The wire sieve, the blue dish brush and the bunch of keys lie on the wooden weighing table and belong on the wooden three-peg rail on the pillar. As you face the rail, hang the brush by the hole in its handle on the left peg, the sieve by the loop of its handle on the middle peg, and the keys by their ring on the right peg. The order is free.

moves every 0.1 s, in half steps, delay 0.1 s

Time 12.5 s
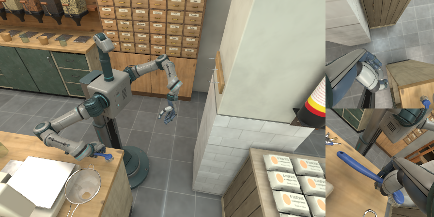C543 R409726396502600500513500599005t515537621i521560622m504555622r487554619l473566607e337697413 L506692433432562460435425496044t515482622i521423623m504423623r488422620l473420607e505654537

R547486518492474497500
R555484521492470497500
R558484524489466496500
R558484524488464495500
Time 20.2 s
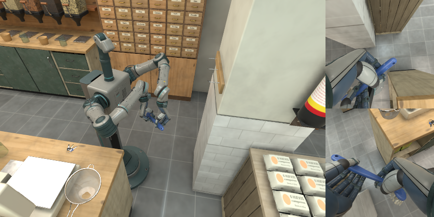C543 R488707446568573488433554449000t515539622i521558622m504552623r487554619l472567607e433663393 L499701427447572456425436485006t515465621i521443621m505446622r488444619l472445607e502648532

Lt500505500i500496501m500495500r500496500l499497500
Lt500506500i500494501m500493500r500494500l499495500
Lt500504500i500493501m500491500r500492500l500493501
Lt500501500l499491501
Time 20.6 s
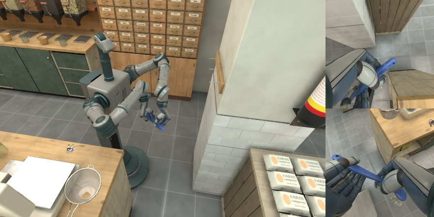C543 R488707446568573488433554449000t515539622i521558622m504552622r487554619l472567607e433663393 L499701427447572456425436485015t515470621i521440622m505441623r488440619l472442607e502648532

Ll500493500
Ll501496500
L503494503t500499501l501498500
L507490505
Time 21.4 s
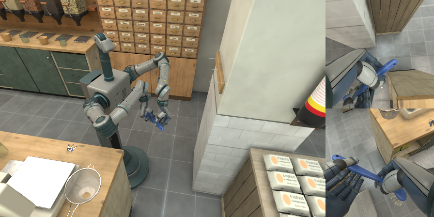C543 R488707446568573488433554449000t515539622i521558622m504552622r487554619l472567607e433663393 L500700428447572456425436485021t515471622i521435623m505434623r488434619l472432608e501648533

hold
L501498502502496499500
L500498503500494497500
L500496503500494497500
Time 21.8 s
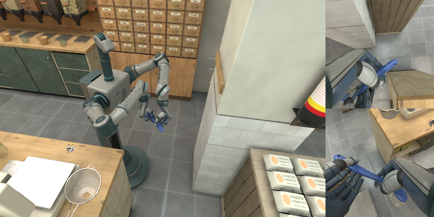C543 R488707446568573488433554449000t516539622i521558622m504551622r487554619l472567607e433663393 L500700428448573456425436484021t515471622i521435623m505434623r488434619l472432608e501648533

L501496504500494497500
L500498503500494497500
Rt501509497m500499500 L500498503500496497500
L500498503499498498500
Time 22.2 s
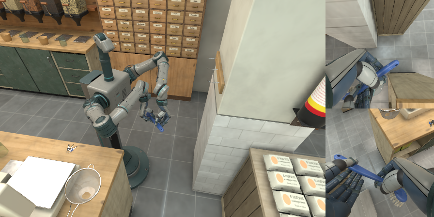C543 R488707446568573488433554449000t516539622i521558622m504551622r487554619l472567607e433663393 L500699429451574453424438480021t515471622i521435623m505434623r488434619l472432608e500646533

hold
L500500500
Lt500494500i500507499m499505500r500504500l500508500
hold
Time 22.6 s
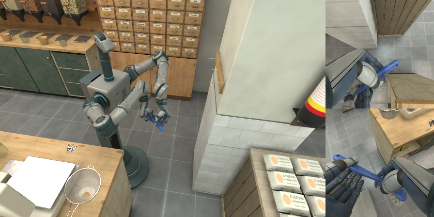C543 R488707446568573488433554449000t516539622i521558622m504552622r487554619l472567607e433663393 L500699429452574452424438480021t515471622i521435623m505434623r488434619l472432608e500645534

Lt500494500m500505500r500504500l500509499
Lt500500499i500499500m500506500r500505500l500508499
Lt500497499i500501500m500501500r500507500l500503500
Lt501492497i500504499m500501499
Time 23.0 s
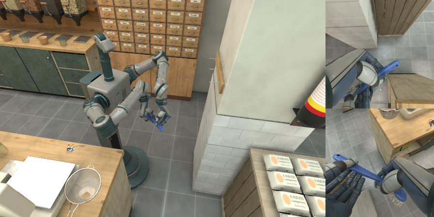C543 R488707446568573488433554449000t516540622i521558622m504552622r487554619l472567607e433663393 L500699429452574453424438480014t515468623i521439622m504439624r488439619l472443607e500645534

Lt501486495i500506498m500502498r500501500
Lt501486495r500502499
Rt501508497m501497499 Lt501487496r500503499
Li499506499m501503499
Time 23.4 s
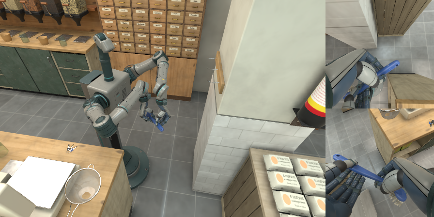C543 R488707446568573488433554449000t516540622i521558622m504552622r487554619l472567607e433663393 L500699429452574453424438480012t515466622i522440622m504439623r487441620l472444607e500645534

hold
Lt501489496r501504499
hold
Rt500506498i500497499m500498499
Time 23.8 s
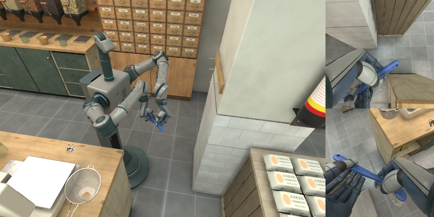C543 R488707446568573488433554449000t516540622i521558622m505551623r487554619l472567607e433663393 L500699429452574453424438480012t515467622i521440622m504439623r487441620l472444607e500645534

Rt500502500i500499500m500499500
Rt500499500i500501500m500501500r500501500l500501500
Rt500497500i500503501m500503500r500504500l500504500
Rt500495500i500505501m500505500r500506500l500505500
Rt500483500i500513501m500519500r500516500l500512499
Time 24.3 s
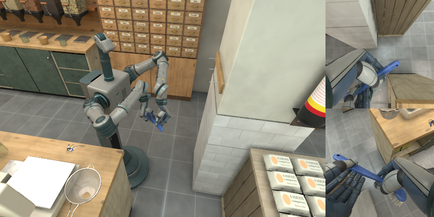C543 R488707446568573488433554449004t515538622i521560622m504553623r487555619l472568607e433663393 L500699429452574453424438480012t515467622i521440622m504439623r488441620l472444607e500645534

Rt500484500i499520500m500516500r500513500l500513499
Ri500513500m500513500r500511500l500507499 Lr500505498
Ri500503500m500507500r500507500l500499500
Ri500497500l500496501
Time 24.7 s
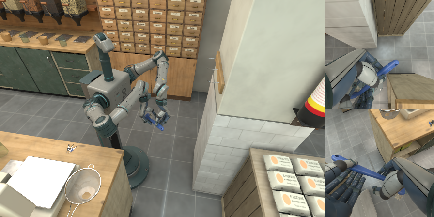C543 R488707446568573488433554449037t515522622i521578623m504571623r487570619l472581606e433663393 L500699429452574452424438480012t515467622i521440622m504439623r488442620l472444607e500645534

hold
hold
R498498501
R489490502
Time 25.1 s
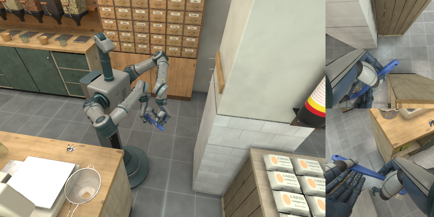C543 R488707446568573488433554449040t515520622i521575623m504575623r487575619l472577607e433663393 L500699429452574452424438480012t515467622i521440622m504440623r487442620l472444607e500645534

R480478504
R471468506
R467466507
R473470505
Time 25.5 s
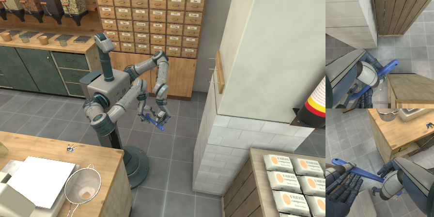C543 R483702447568573488433554449040t515520622i521575623m504575623r487575619l472577607e429657394 L500699429452574452424438480012t515467622i521440622m504440623r487442620l472444607e500645534

R481478503
R491490502
hold
R500500500
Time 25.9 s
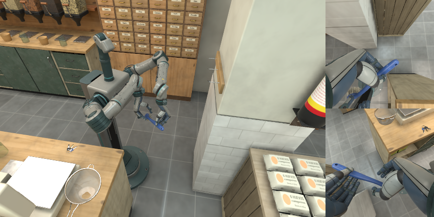C543 R480698448568573488433554449040t515520622i521575623m504575623r487575619l472577607e427654394 L500699429452574452424438480012t515467622i521440622m504440623r487442620l472444607e500645534

hold
E502498
E519486
E547464
E574443
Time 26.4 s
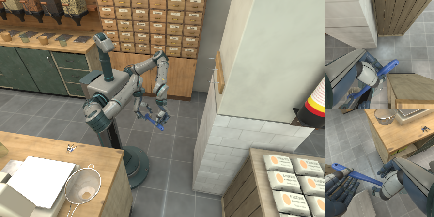C543 R479698448568573487433554449040t515520622i521575623m504575623r487575619l472577607e427654394 L500699429452574452424438480012t515467622i521440622m504440623r487442620l472444607e500645534

E587433
E578440
E551461
hold
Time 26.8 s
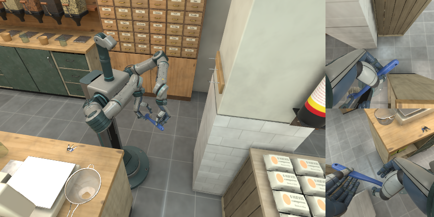C543 R480698448568573487433554449040t515520622i521575623m504575623r487575619l472577607e427654394 L500699429452574452424438480012t515467622i521440622m504440623r487442620l472444607e500645534

hold
hold
hold
hold
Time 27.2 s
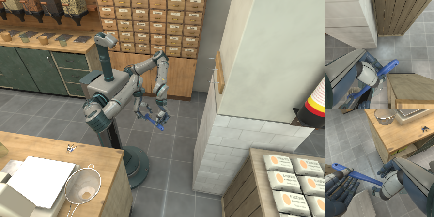C543 R480698448568573487433554449040t515520622i521575623m504575623r487575619l472577607e427654394 L500699429452574452424438480012t515467622i521440622m504440623r487442620l472444607e500645534

hold
R498500494502506499500 L508494514500498500500e506502513
R496500487503512497500 L519486530e506500529
R494502479507520494500 L533478549500496500500e507498548
R490502474508526492500 L541472563499496498500e505498561
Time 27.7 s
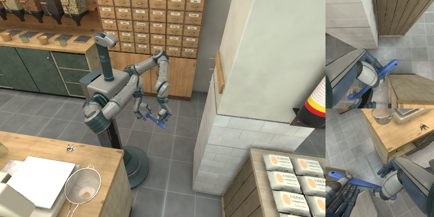C543 R479698446568572485431556454040t515520622i521575623m504575623r487575619l472577607e426654393 L503697433453574452424438479012t515467622i521440622m504440623r487442620l472444607e501645537

R489502468510530491500 L546468574498496499500e504502574
R488504466510534491500 L550464582498496501500e500506581
R488504464512536490500 L554462589496494501500e497510586
R490504463511536489500 L554464589494494502500e495514585
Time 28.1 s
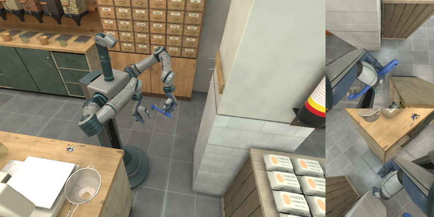C543 R477698438568569474427564476040t515520622i521575623m504575623r487575619l472577607e420656390 L513690450455573448425438478012t515467622i521440622m504440623r487442620l472444607e501646553

R488506464509536489500 L552466589492494502500e492520581
R488506464510536491500 L552464589492496500500t500489497i500505499m499502499e487524580
R488504464510536491500 L551466592490496501500e484530577
R488506466510536491500 L550466590488494503500e481534574
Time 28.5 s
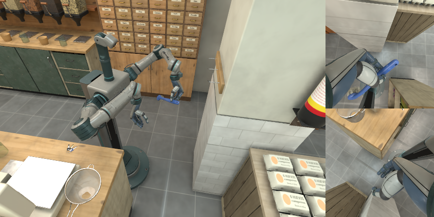C543 R474699430564566461429570501040t515520622i521575623m504575623r487575619l472577607e412659386 L524682469457569442426436479012t515467622i521440622m504440623r487442620l472444607e499650571

R488506466510536491500 L551468592484494502500e480538570
R488506464510536491500 L551468594484494500500e476540569
R486508466510536491500 L549470594482492501500e474540561
R486508466510536491500 L549470592480492502500e474542555
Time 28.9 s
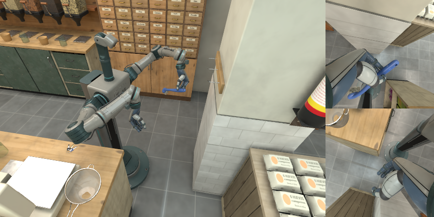C543 R472701422557565450438574525040t515520622i521575623m504575623r487575619l472577607e404662384 L535675489460561431428433483012t515467623i521441622m503440623r487442620l472444607e494659587

R488508466510536491500 L549470592477492500500
R488508466510536491500 L549472592475494499500
R486508466510536491500 L549472592474494497500
R486508466508536492500 L551472592472492495500
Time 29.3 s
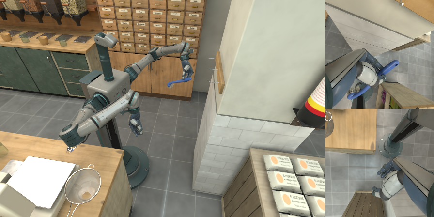C543 R469702414546566441452575546040t515520622i521575623m504575623r487575619l472577607e397666382 L545668509464547420428431492012t515467623i521441622m503440623r487443620l472444607e488668599

R486508466508536492500 L551474592470492496500
R486508465510538493500 L551476594469492494500
R486508466510538493500 L551476592469492494500
R484508467510536491500 L549476586469492492500m500501500
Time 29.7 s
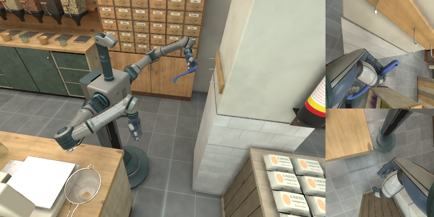C543 R465704406530569434475573564040t515520622i521575623m504575623r487575619l472577607e389671381 L557661532472527408425434504012t515467623i521441622m503440623r487443620l472444607e482676606

R484510465510536491500 L544480575471492494500
R484510465510536491500 L536484561476494494500
R484508467508536492500 L526488542482496495500
R484508467509536493500 L518492528489498497500
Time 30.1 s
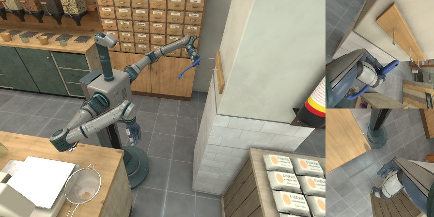C543 R462706399519572433495569572040t515520622i521575623m504575623r487575619l472577607e383675382 L565657545476512404421439512012t515467623i521441622m503440623r487443620l472444607e480679607

R484510467510536493500 L508496514496498499500
R484510465510536491500
R481508464508536492500
R482508466509536493500
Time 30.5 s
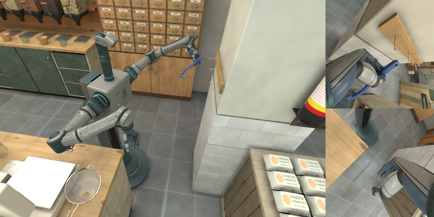C543 R458708392504576435520563575040t515520622i521575623m504575623r487575619l472577607e377679382 L567657547478509403421441513012t515467623i521441622m503440623r487443620l472444607e480679607

R483510468510536493500
R483510468510536493500
R480508466508536492500
R480508464508538492500
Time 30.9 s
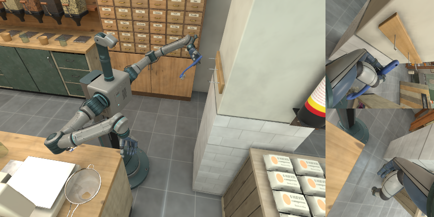C543 R454710385491581442543556571040t515520622i521575623m504575623r487575619l472577607e371684384 L566657547478509403421441513012t515467623i521441622m503440623r487443620l472444607e480679607

R480508466510538493500
R480508466510536493500
R480508466509536493500
R478508465509536493500
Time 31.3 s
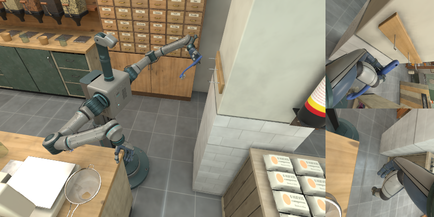C543 R449712378481585452564548560040t515520622i521575623m504575623r487575619l472577607e366688386 L566657547478509403421441513012t515467623i521441622m503440623r487443620l472444607e480679607

R478506465509536493500
R478506465509536493500
R478508467509536493500
R476508465509538493500
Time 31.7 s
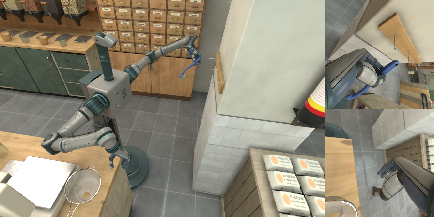C543 R445714371473590464580541543040t515520622i521575623m504575623r487575619l472577607e362692389 L566657547478509403421441513012t515467623i521441622m503440623r487443620l472444607e480679607

R476506465509538493500e477510515
R474506466509536493500e479508514
R474506466507536494500e484506511
R474506466507536494500
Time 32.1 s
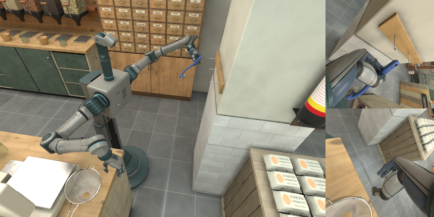C543 R439716364469593479591535521040t515520622i521575623m504575623r487575619l472577607e358694391 L566657547478510403421441512012t515467623i521441622m503440623r487443620l472444607e480679607

R473504464507538494500
R473504464507538494500
R471504464507536496500
R471504464507536496500
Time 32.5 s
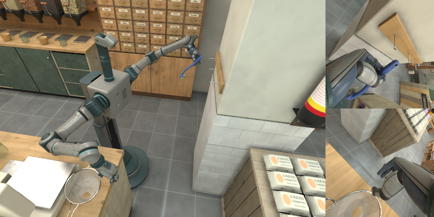C543 R434717356469595493595530496040t515520622i521575623m504575623r487575619l472577607e355696394 L566657547478510403421441513012t515467623i521441622m503440623r487443620l472444607e480679607

R471504464507538494500
R469502465507538494500
R467502466505538496500
R469502465505536496500
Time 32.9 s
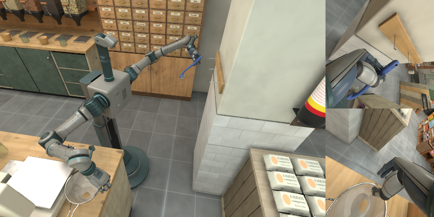C543 R427717349473596507592528471040t515520622i521575623m504575623r487575619l472577607e353697396 L566657547478509403421441513012t515467623i521441622m503440623r487443620l472444607e480679607

R469500465505538496500
R467500466505538496500
R467500466503538497500
R467498466503536497500
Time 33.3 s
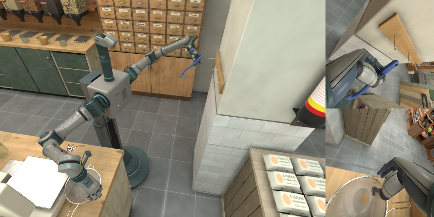C543 R421718342479596519581528448040t515520622i521575623m504575623r487575619l472577607e351697397 L566657547478509403421441513012t515467623i521441622m503440623r487443620l472444607e480679607

R471498471503532497500
R477500477502526499500
R484500482500518500500
R490498488500512500500
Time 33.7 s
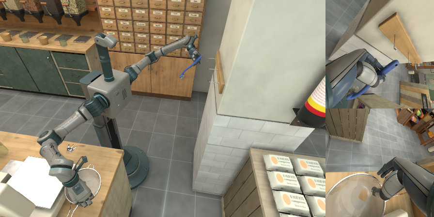C543 R416717336485596525567528432040t515520622i521575623m504575623r487575619l472577607e350697398 L566657547478509403421441513012t515467623i521441622m503440623r487443620l472444607e480679607

R495498495
R498500499500502500500
hold
hold
L508494498499500504500
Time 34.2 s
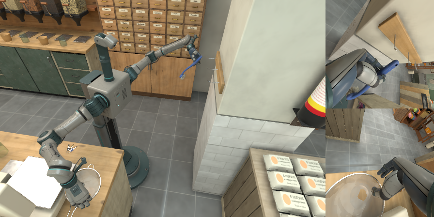C543 R415717335486596526564528429040t515520622i521575623m504575623r487575619l472577607e350697398 L566657547478509403421441513012t515467623i521441622m503440623r487443620l472444607e480679607

L517490495498500507500
L524488495496500509500
L526486495497500511500
L520488497499500511500
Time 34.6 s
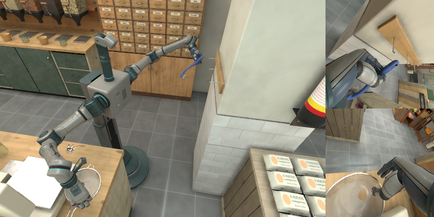C543 R415717335486596526564528429040t515520622i521575623m504575623r487575619l472577607e350697398 L569655547477507403423438514012t515467623i521441622m503440623r487443620l472444607e483676605

L513490496500500506500
hold
L502498499
hold
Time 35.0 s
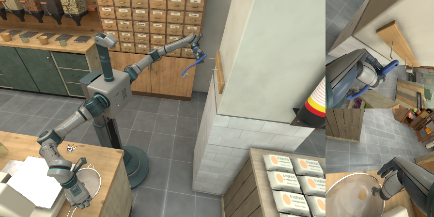C543 R415717334486596526564528429040t515520622i521575623m504575623r487575619l472577607e350697398 L573653546477505403426434514012t515467623i521441622m503440623r487443620l472444607e486672601

hold
L502502499
L504504501
L506506500499500502500
L506506500
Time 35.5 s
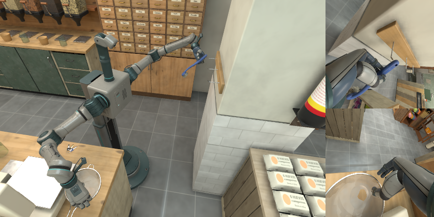C543 R415717335486596526564528429040t515520622i521575623m504575623r487575619l472577607e350697398 L573653546477505403426434514012t515467623i521441622m503440623r487443620l472444607e487672601

L506504500
L506504498
L506506498
L506506498
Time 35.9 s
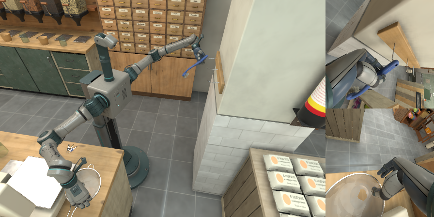C543 R415717335486596526564528429040t515520622i521575623m504575623r487575619l472577607e350697398 L575654546477504403427433514012t515467623i521441622m503440623r487443620l472444607e487672600

L506506498
L506506498
L506504500
L506504500
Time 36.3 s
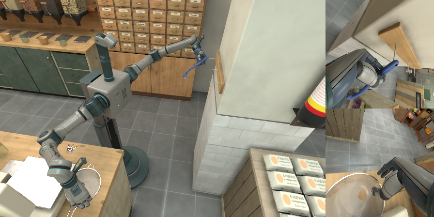C543 R415717335486596526564528429040t515520622i521575623m504575623r487575619l472577607e350697398 L576656546477504403427433515012t515467623i521441622m503440623r487443620l472444607e488672600

L508506498500500492500
L510508497497500482500
L510508499496500478500
L512508499496500478500
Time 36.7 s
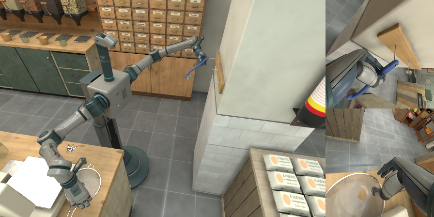C543 R415717334486596526564528429040t515520622i521575623m504575623r487575619l472577607e350697398 L578657546477505403421440515012t515467623i521441622m503440623r487443620l472444607e488673600

L512506499497500480500
L512506497497500480500
L512506497497500480500
L510504499497500480500
